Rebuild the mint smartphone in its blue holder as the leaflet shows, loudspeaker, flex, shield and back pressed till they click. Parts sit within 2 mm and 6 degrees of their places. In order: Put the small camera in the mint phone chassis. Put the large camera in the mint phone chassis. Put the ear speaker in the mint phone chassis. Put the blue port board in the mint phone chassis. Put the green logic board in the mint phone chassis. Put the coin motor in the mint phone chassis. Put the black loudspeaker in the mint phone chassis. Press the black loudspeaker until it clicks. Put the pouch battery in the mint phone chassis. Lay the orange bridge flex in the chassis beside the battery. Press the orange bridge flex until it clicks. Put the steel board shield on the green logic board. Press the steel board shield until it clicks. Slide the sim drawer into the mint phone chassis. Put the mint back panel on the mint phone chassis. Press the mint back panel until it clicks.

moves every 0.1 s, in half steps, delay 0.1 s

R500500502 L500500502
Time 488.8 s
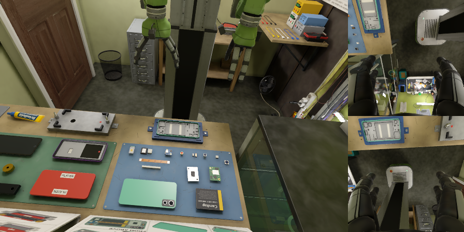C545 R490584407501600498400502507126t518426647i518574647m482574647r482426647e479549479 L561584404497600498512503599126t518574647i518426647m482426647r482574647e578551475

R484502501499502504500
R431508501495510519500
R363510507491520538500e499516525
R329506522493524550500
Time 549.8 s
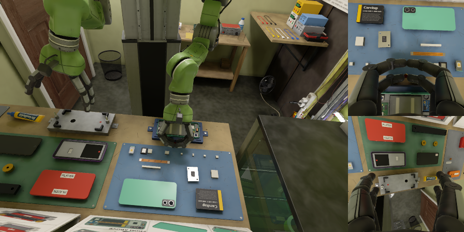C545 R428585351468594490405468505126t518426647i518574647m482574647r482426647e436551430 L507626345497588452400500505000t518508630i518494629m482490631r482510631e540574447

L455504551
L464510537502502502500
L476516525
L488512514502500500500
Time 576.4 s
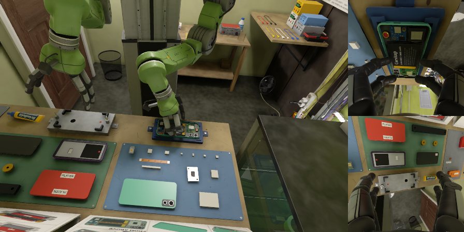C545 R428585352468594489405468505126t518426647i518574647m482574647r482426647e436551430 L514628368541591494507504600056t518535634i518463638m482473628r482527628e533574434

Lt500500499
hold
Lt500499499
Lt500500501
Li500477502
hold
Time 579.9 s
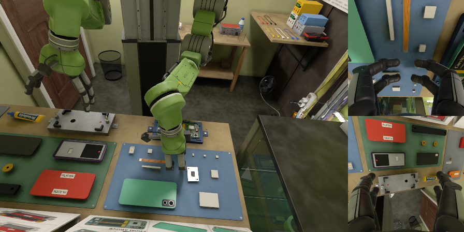C545 R428585351468594490405468505126t518426647i518574647m482574647r482426647e436551430 L513630332520598500505499600025t518522631i518481631m482482631r482518631e525571406

L500500502t500496500i500505500m500505500r500495500
Lt500496500i500505500m500505500r500495500
Lt500495500i500504500
Lt500495500
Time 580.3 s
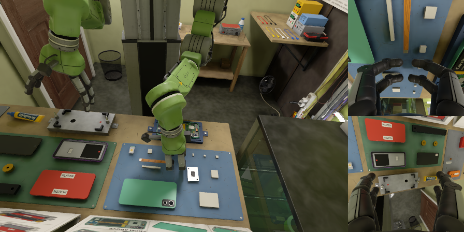C545 R428585351468594490405468505126t518426647i518574647m482574647r482426647e436551430 L513630332519598499505500600013t518516631i518488631m482489631r482511631e525571406

Lt500495500
L500502502t500500499i500502499m500502499r500498499
L500512502t500498498i500505497m500505497r500495497
L500520500t501500500i500501500m500500499r500501500
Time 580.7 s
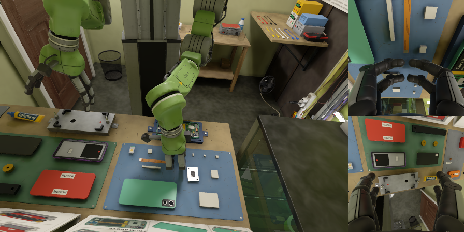C545 R428585351468594490405468505126t518426647i518574647m482574647r482426647e436551430 L513631332519598499505500600006t518512630i518490630m482491630r482509630e525571406

L500520500t500498499i500502499m500502499r500498499
L500514502t500499501i500498502m500498502r500502502
L501508504r500502501
Lt500499501i500498501m500498501
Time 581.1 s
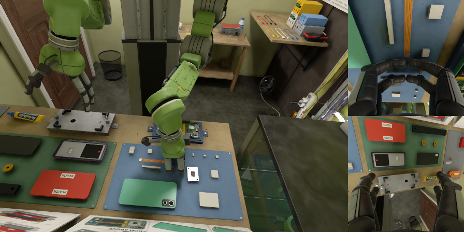C545 R428585351468594490405468505126t518426647i518574647m482574647r482426647e436551430 L513634332519598499505500600003t518511630i518492629m482492630r482508630e525572406

hold
hold
L496500501
L492500501
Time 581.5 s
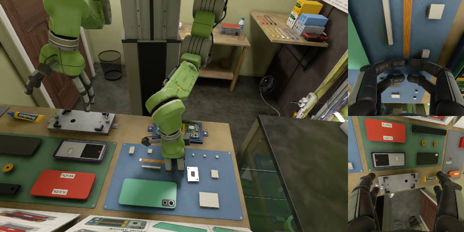C545 R428585351468594490405468505126t518426647i518574647m482574647r482426647e436551430 L513635332519598499505500600004t518510631i518490631m482490631r482510630e525572406

L488498502
L488498502
L488498502
L488500502
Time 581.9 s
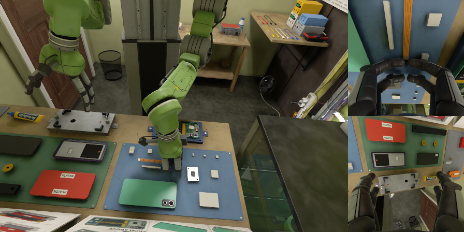C545 R428585351468594490405468505126t518426647i518574647m482574647r482426647e436551430 L510635332519598499505500600004t518510630i518490631m482490631r482510630e524571405

L490500502t500501500
L491500504
L496498503
L504492501
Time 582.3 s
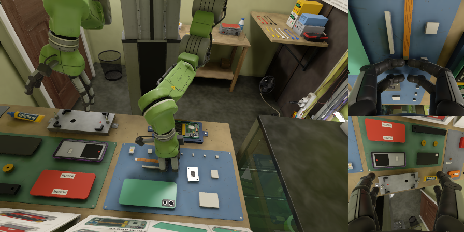C545 R428585351468594490405468505126t518426647i518574647m482574647r482426647e436551430 L508635332519598499505500600004t518510630i518490631m482490631r482510630e523571405

L508480500
L506472501
L504480501
L503492504
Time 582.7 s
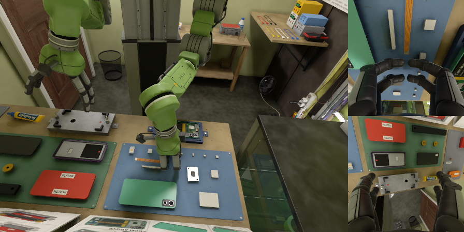C545 R428585351468594490405468505126t518426647i518574647m482574647r482426647e436551430 L509631332519598499505500600004t518510630i518490631m482490631r482510630e523570405

hold
hold
L486482501499502506500t500503500i500497500m500497500r500503500e500502498
L472466503501502516500t500504500i500495500m500495500r500504500e500496498
L450466505503500526500i500496500m500496500e499492496
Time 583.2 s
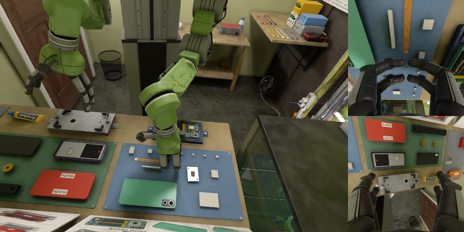C545 R428585351468594490405468505126t518426647i518574647m482574647r482426647e436551430 L507628332516599499506500600007t518512630i518489630m482489631r482511630e524570405

L430476505502500532500e497490494
L416488506502502534500e495496495
L416496506503502536500e495498495
L424508506502502534500e497504496
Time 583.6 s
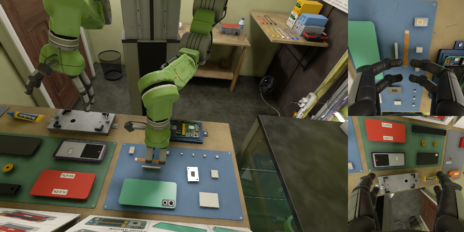C545 R428585351468594489405468505126t518426647i518574647m482574647r482426647e436551430 L491624333494600500507500600013t518514630i518486631m482486631r482514631e523569404

L434514506502500532500e500508500
L452522505501500526500
L470522504500500520500
L488516502500500512500
